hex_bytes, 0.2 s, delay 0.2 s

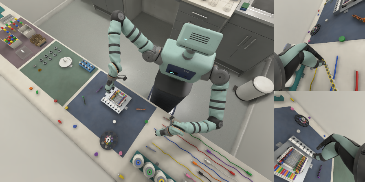R -202 819 344, 0 100 0, -65 0 -76, 8, tips 12 24 105, 13 53 105, 5 36 63. L 136 937 58, 1 100 0, 96 -1 27, 0, tips 13 -32 105, 14 -44 106, 6 -37 56. Base. Camera 1012, -2 92 38, 100 2 0

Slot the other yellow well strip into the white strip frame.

800800800800800800E678008008008008008008008008008448227AE7F58069AFFFF800800800800800800800800800800800800
